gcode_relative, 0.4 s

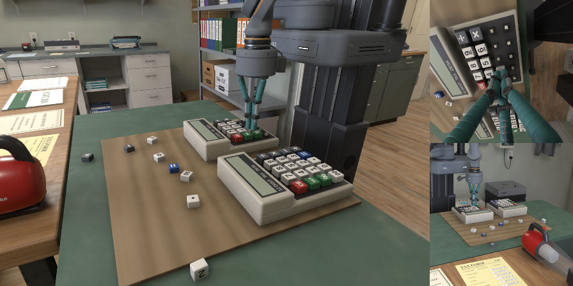R 299 105 64, 1 1 -100, -86 -51 -1, 2. Camera 663 675 328, -37 -83 -43, -91 41 0

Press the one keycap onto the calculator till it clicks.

G91 G1 X5.1 Y6.3 Z19.7 A0.1 B0.0 C-5.6 S37.9
